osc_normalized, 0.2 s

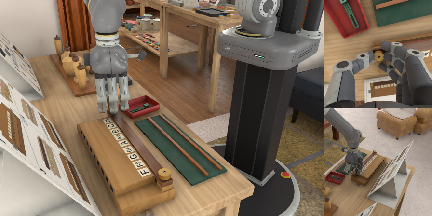R 651 -102 79, 0 0 -100, 51 86 0, 21, tips 0 -21 175, 30 15 176, 0 23 179, -30 13 176. Camera 1087 528 476, -63 -62 -48, -71 71 1

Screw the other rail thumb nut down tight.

[-0.001, 0.001, 0.003, 0.002, 0.004, -0.645, 0.92, 0.000, 0.000, 0.000, 0.000, 0.000, 0.000, 0.000, 0.000, 0.000, 0.000, -0.010, 0.001]
